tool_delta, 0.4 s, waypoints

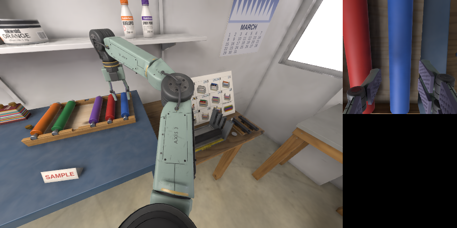R -258 304 517, 0 100 0, 94 0 33, 50. Base. Head -15 39. Camera 1355, 0 64 77, 100 0 0

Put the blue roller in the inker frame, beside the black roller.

R500501549500500500503 B500500500
